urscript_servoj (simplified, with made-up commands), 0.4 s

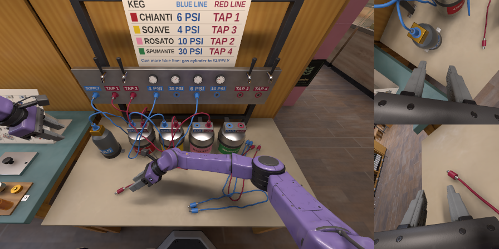R joints 61 7 86 82 99 42 -39, 349 228 108, -30 79 -53, 89 3 -46, 38. L joints 98 97 96 107 67 102 -90, 454 477 329, 31 -15 -94, -90 -37 -24, 38. Torso joints 764. Base. Head 1 48. Camera 129 1 738, 67 1 -74, 1 -100 0
right: servoj([1.0562, 0.1223, 1.5037, 1.4365, 1.7294, 0.7350, -0.6760])
right: rq_move(152)
left: servoj([1.7146, 1.6876, 1.6817, 1.8662, 1.1609, 1.7829, -1.5710])
left: rq_move(151)
set_torso([0.764])
set_base([0.000, 0.000, 0.0000])
set_head([0.0101, 0.8380])

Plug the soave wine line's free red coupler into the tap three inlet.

right: servoj([0.9978, 0.0176, 1.5182, 1.2712, 1.6844, 0.6981, -1.1484])
set_base([0.000, 0.000, 0.0002])
